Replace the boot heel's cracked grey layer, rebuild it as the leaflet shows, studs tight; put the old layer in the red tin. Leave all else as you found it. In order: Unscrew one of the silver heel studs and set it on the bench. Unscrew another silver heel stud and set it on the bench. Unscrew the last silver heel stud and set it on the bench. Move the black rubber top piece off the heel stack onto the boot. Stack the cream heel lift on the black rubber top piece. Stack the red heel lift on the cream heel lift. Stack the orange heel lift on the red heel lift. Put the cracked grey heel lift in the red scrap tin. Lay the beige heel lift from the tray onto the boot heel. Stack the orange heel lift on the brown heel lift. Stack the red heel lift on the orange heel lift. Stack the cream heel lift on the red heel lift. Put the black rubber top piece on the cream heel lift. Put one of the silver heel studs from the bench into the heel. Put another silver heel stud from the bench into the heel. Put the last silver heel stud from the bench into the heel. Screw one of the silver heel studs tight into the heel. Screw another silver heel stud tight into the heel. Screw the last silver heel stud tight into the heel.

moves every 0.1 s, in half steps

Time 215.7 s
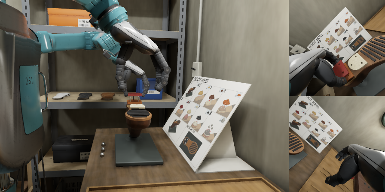C509 R498512370500600500599500514069t515505624i521589626m504589625e465475294 L491530456500600500401500488050t515486624i524421625m507421625e434473518

L500508500
L500506500
hold
hold
L500502500
L500506500
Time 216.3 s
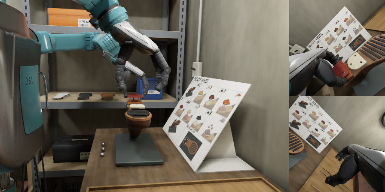C509 R498512370500600500599500514069t515505624i521589626m504589625e465475294 L491531456500600500401500488050t515486624i524421625m507421625e434474518

L500512500
L500516500
L500518500
L500516500t501492499i499504499m500504499
L500510500t500497500i500501500m500501500
